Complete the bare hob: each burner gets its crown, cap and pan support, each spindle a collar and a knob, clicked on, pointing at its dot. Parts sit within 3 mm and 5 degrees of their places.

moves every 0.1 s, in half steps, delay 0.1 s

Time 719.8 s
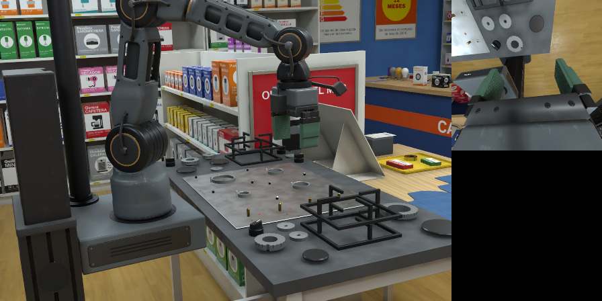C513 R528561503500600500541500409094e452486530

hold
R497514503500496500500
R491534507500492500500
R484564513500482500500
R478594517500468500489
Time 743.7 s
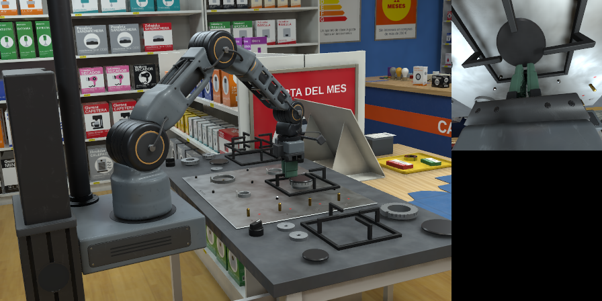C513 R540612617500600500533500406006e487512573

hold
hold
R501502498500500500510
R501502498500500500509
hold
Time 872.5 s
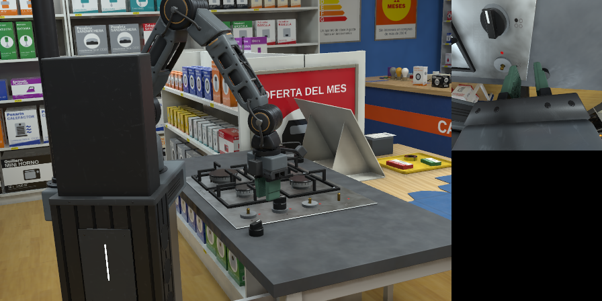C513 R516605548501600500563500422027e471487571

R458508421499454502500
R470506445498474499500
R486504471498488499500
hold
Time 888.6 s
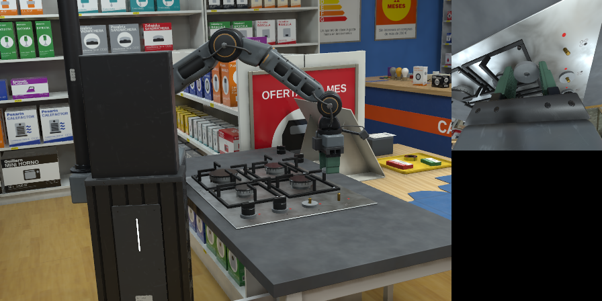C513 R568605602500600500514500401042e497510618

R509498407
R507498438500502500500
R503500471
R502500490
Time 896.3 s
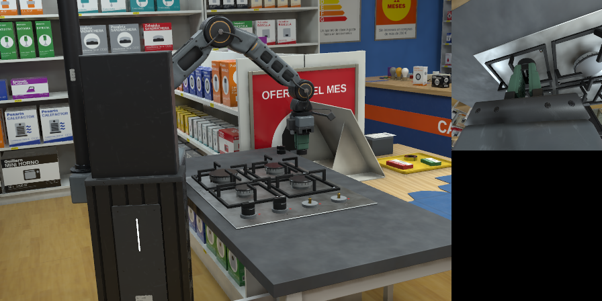C513 R555600655500600501521501402011e489500642

R488502374497494501500
R488500374500494500500
R489500377500494500500
R490502375500494500500
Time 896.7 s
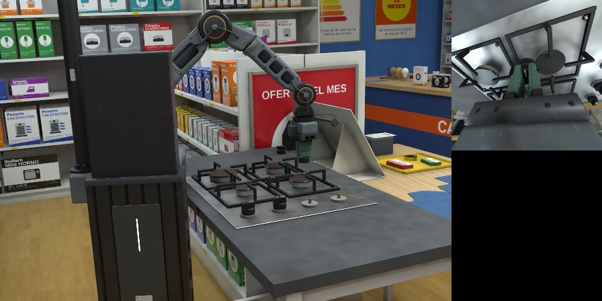C513 R553600632500600501525501403011e488497633

R489502377498492499500
R489502377498494499500
R487500376497494501500
R490502375499494502500
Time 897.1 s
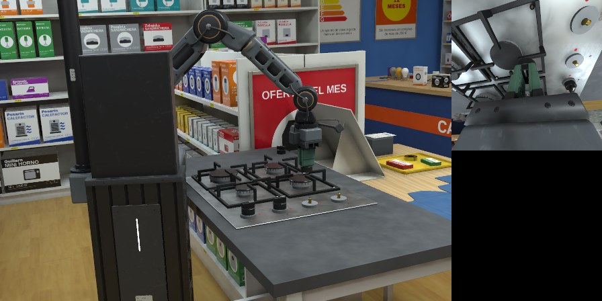C513 R551601606500600500529500404011e487497621

R489502382500496500500
R490502390500498500500
R491500415498498499500
R495500442498498499500
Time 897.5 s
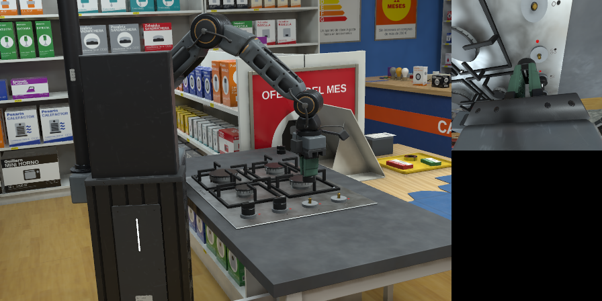C513 R548601582500600501532501405011e486500609

R498500473
hold
R500500500
hold
hold
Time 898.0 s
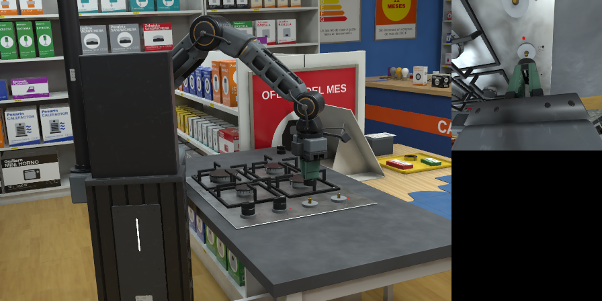C513 R548601576500600500533500406011e486502605

R499512502
R499528502
R499540502
R500544500
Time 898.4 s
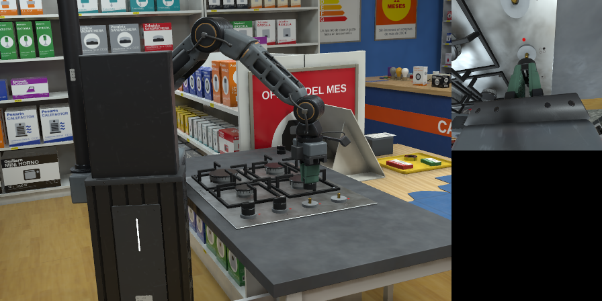C513 R548606577500600500533500406011e488504605

R498536499
R498528499
R500522500
R500520500
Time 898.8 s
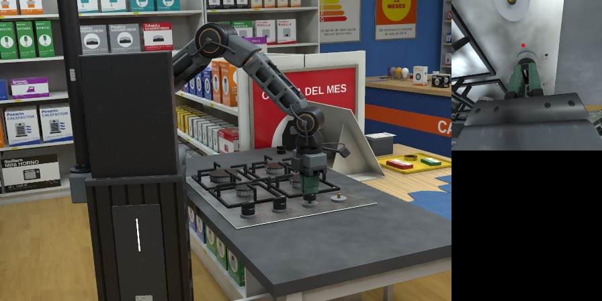C513 R548612577500600500533500406011e490507604

R500522500
R500518500
R500520500
R500524500
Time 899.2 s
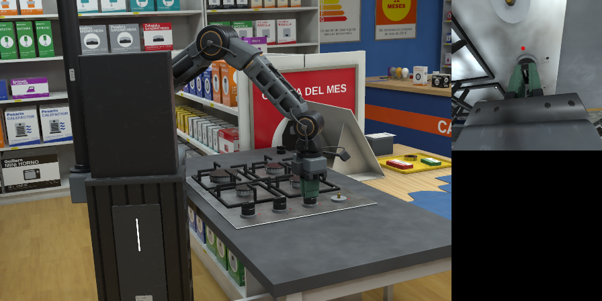C513 R548615577500600500533500406011e491509603

hold
hold
R500514500
R500508500
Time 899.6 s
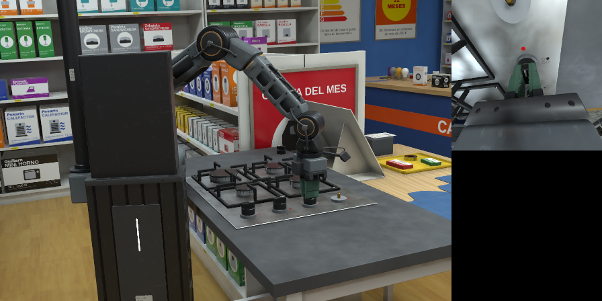C513 R548615577500600500533500406011e491509603

R500502500
R500496500
hold
hold
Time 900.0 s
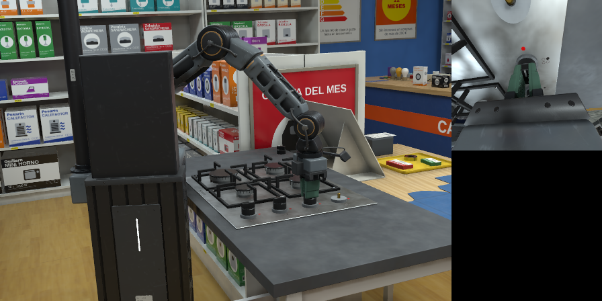C513 R548615577500600500533500406011e491508603

R500498500500500500510
R500500500500500500509
hold
hold
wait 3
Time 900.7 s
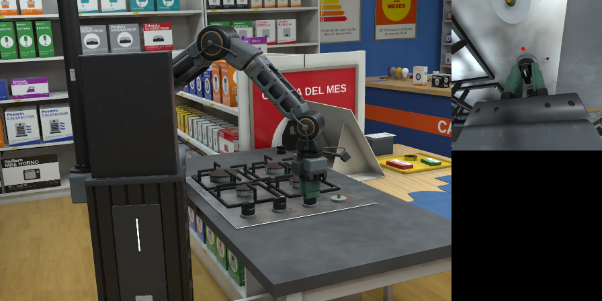C513 R548615577500600500533500406020e491508603

hold
R500480500500500500530
R500462506
R499454540
R500462582
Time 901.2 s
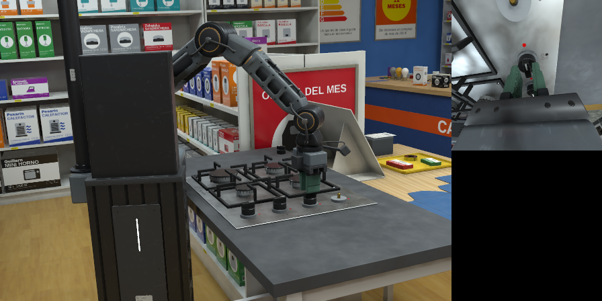C513 R548610578500600500533500406026e489506604

R502476613500498500500
R500492625500496500500
R500500629502496501500
R500500629502496501500
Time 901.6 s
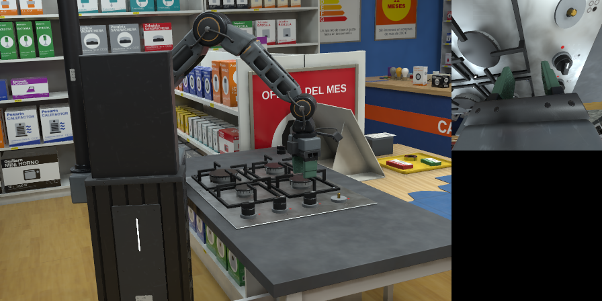C513 R548605601500600500535499406050e487499615

R500500629500496500500
R499502631500496500500
R499502631502494501500
R501502632502494501500
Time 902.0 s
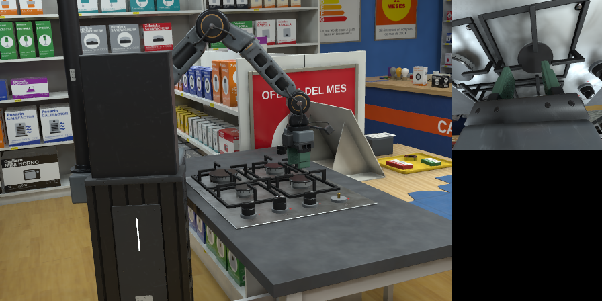C513 R547606629500600499537499407050e487497628

R501500632502494501500
R499502631500494500500
R500502629500494500500
R500502629503494499500
